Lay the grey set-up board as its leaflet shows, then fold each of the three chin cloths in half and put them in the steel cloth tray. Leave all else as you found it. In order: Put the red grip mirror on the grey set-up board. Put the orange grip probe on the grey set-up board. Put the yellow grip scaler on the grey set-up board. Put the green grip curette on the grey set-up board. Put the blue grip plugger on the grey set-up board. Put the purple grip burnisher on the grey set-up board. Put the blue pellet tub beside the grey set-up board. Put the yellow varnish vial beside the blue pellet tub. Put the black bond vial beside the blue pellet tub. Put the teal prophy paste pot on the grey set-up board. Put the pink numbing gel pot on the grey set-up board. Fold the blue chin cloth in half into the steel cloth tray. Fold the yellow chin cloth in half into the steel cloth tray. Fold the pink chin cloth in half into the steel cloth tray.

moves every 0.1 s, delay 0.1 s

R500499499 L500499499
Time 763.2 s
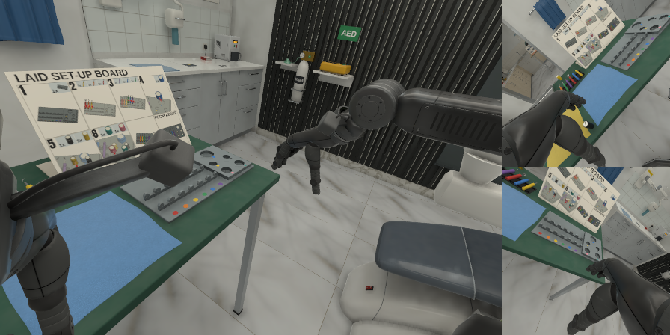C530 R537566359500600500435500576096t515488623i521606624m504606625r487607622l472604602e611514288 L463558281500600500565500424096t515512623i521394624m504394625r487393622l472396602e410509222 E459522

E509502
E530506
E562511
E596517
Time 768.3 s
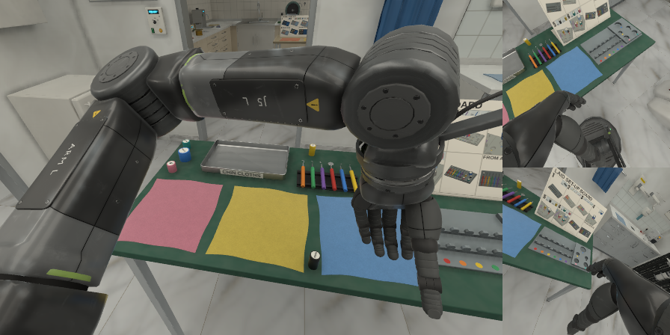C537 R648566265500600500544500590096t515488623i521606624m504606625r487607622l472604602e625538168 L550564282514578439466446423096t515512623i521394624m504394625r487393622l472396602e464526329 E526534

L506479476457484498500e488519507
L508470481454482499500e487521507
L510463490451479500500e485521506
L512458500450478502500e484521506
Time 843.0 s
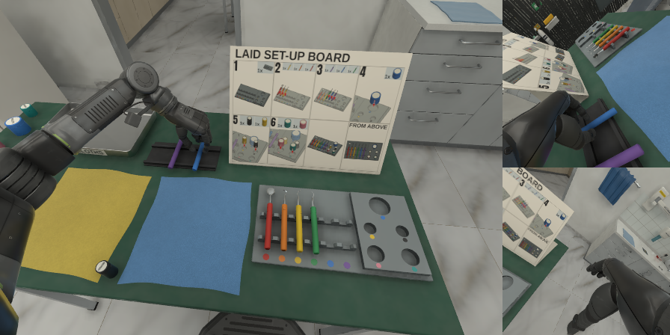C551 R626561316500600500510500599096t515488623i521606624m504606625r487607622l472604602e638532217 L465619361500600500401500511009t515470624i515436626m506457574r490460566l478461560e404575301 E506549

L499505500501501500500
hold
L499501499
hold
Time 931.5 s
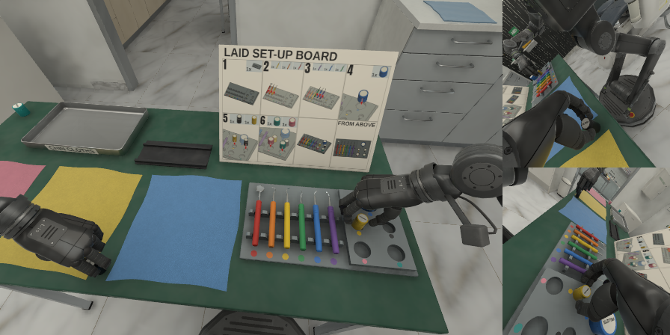C551 R563615306500600500404500528034t515522624i524571625m506571626r490540566l478539560e636572243 L423617283500600500404500528017t515469624i524439625m507437625r490460559l479461553e366545230 E506549

R502472501 L506472502r499499499l500499499
R509471501500501500500 L516471505500499500500
R520479500 L530481509499498500500
R531489500499502500500 L541490512499497500500t502488497m499505498r500499499l500499499
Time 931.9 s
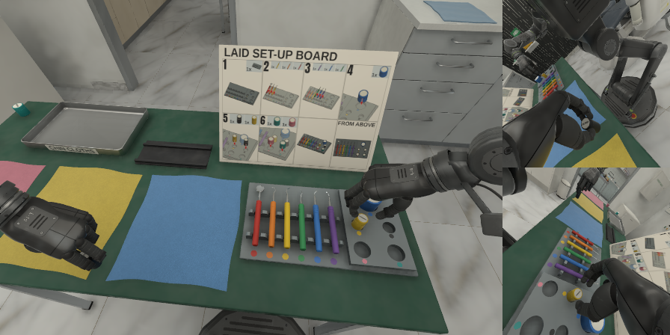C551 R565605305500600501404500528034t515522624i524571625m506571626r490540566l478539560e637569243 L426607284500600501404500527017t515469624i524439625m507437625r490459557l479460552e367545229 E506549

R538495500499503500500 L546494513500497500500
R541498500500503500500 L547495513500497500500m500506498r500499499
R542499500500503500500 L547496513500497499500t502486496i499507498l500499500
R541499500500503500500 L546495513500496499500t501485496i499508498m500507498
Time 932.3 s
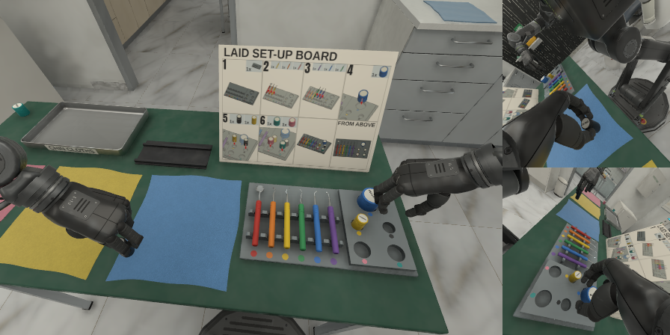C551 R579602305500600500405500531034t515522624i524571625m506571626r490540566l478539560e640561234 L444604288499600500403499523016t515469624i524438625m506437625r490458556l478459551e366548245 E506549

R541499499500503500500 L546495513r500499500
R541499499499503500500 L545495513500497500500e517507553
R541499499499504500500 L546496513500496500500e521504553
R541500499500503500500 L546495513501496499500
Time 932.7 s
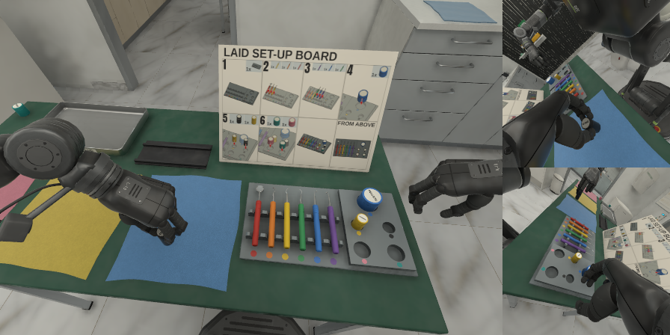C551 R596602304500600500407500535034t515522624i524571625m506571626r490540566l478539560e641553225 L463602293499600499402500519016t515469625i524439626m506437625r490457556l478458551e371553267 E506549

R541499499500503500500 L546495512500497499500
R541499499500503500500 L546496510500497499500
R541499499500503499500 L546498508
R537499499500503499500 L546499505501498500500e538501541
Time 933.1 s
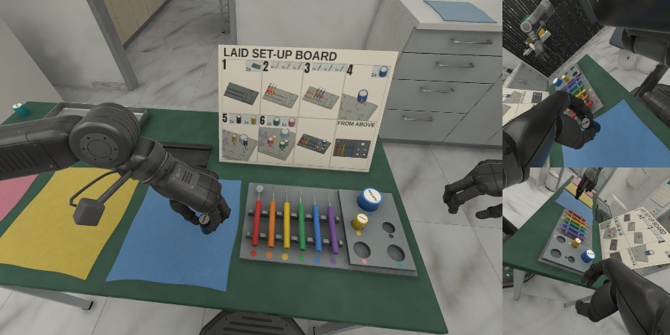C551 R613602304499600500408499540034t515522624i524571625m506571626r490540566l478539560e640548221 L483601298500600499401500514016t515469625i524439626m506437625r490457556l478458551e384555288 E506549

R532498499500503500500 L546499503501498500500e543498539
R524498499 L546499502500498500500e544498535
R515498500499501499500 L546499502500498499500e544500530
R507498500 L546499503e546500526
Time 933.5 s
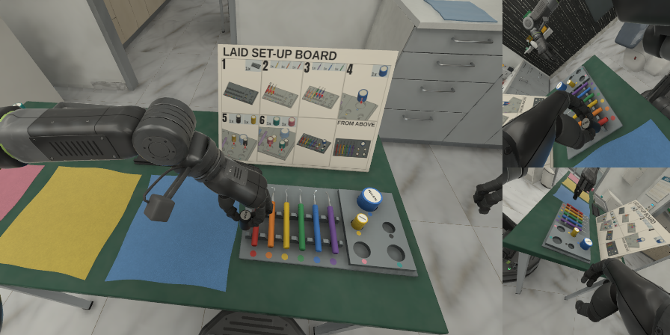C551 R627602303499600500410499543034t515522624i524571625m506571626r490540566l478539560e640547220 L502600300499600499401499512016t515469625i524439626m506437625r490457556l478458551e401554305 E506549

R502499500 L546500503501498499500
L546499503
L546498502500498499500
L546499502500498499500
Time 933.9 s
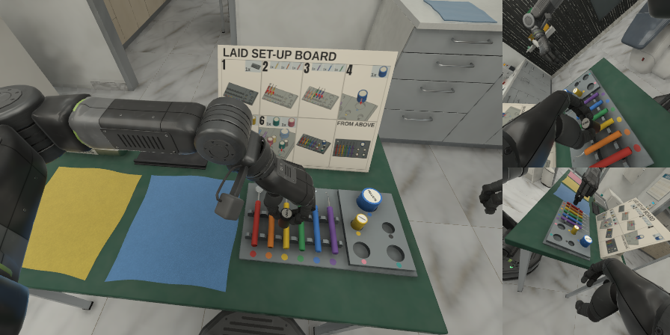C551 R629602303500600499410500544034t515522624i524571625m506571626r490540566l478539560e640548221 L522601301499600499400499509016t515469625i524439626m506437625r490457556l478458551e421555315 E506549

L547499503
L546499503501498500500e549496507
L545499502t503485496i498508497m500507497e547496504
L546499502501498499500e547498501
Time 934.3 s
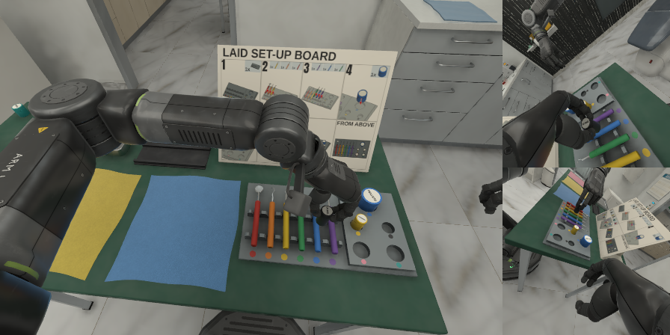C551 R629602303500600499410500544034t515522624i524571625m506571626r490540566l478539560e640548221 L542600302499600499400499507016t515469625i524439626m506437625r490457556l478458551e440555319 E506549

L546499502500498499500e546499498
L546499503500498499500
L546499503
L545500502501498499500
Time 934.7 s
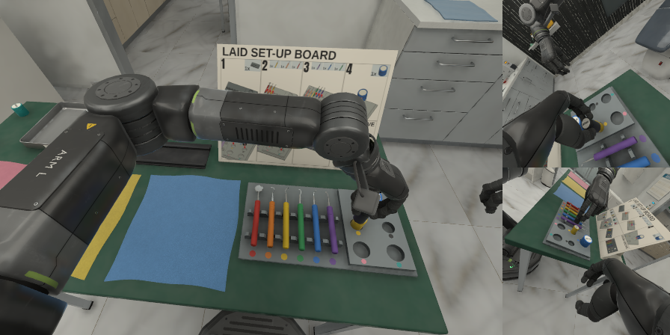C551 R629601303500600499410500544034t515522624i524571625m506571626r490540566l478539560e640548221 L561600303499600499400499504016t516469625i524439625m506437625r490457556l478458551e460554318 E506549

L542503502
L532510501
L516519501500499499500t501485495
L504522501
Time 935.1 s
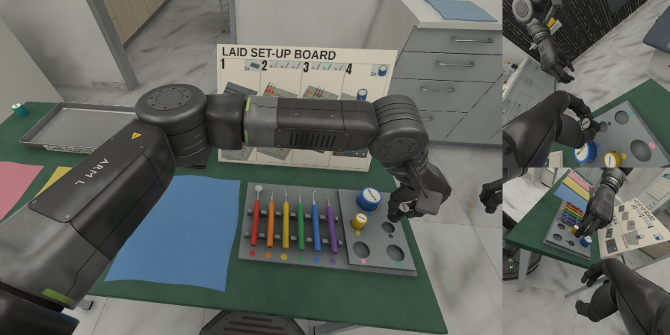C551 R629602303500600499410500544034t515522624i524571625m506571626r490540566l478539560e639548221 L579602304500600499400500503016t516469625i524439625m506437625r490457556l478458551e476555313 E506549

L499517501e503506498
L499509500e503502498
L499503499
hold
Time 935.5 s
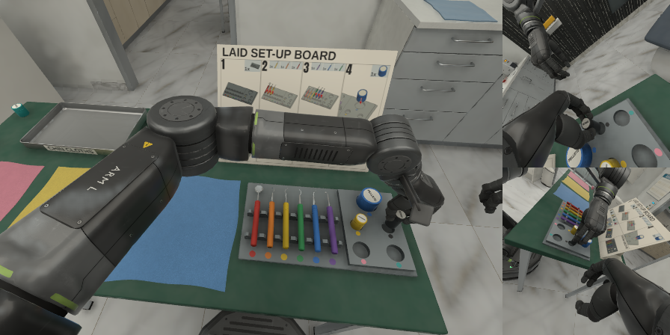C551 R629602303500600499410500544034t515522624i524571625m506571626r490540566l478539560e640548221 L580610304500600499400500502016t516469625i524439625m506437625r490457556l478458551e478559312 E506549

hold
hold
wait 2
R498498499 L498498499
L497498499
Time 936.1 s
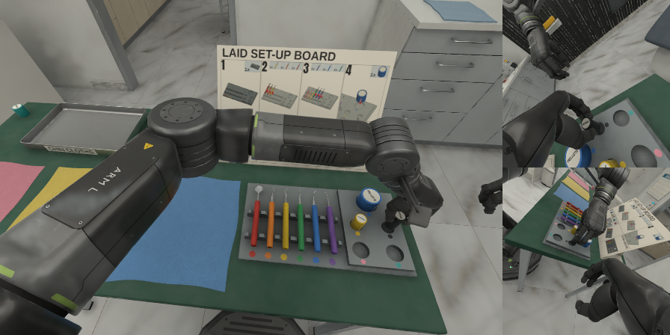C551 R629602303500600499410500544034t515522624i524571625m506571626r490540566l478539560e640548221 L580611304500600499400500502016t516469625i524439625m506437625r490457556l478458551e478560312 E506549

R498498499
hold
hold
L499499499
L499499498
